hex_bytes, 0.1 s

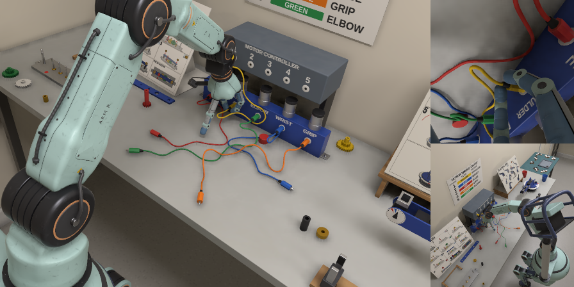R 96 688 1000, 22 94 27, 58 -35 74, 80, tips 0 -118 122, 10 4 148, -13 5 148. Base. Camera 729, 5 64 77, 100 -8 0

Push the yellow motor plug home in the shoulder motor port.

8008008008008008005898008008007F680E7F68127C97E6800800800
